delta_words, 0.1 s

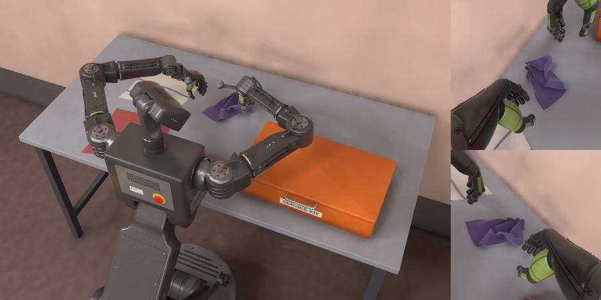R 49 1439 1549, -3 100 1, 21 0 98, 36, tips 14 21 124, 21 72 125, 4 72 125, -13 73 122, -28 75 109. L -150 1458 1645, 3 100 -3, -80 0 -61, 31, tips 15 -24 124, 21 -70 125, 4 -70 125, -12 -71 121, -28 -73 109. Base. Camera 1562, -2 74 67, 100 2 0

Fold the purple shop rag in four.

R right 0 open 1t500500500i500500500m500500500r500500500l500500500 L right 14 down 9 away 2 cw 8 open 1t500501500i500499500m500500499r500500500l500500500 B500500500
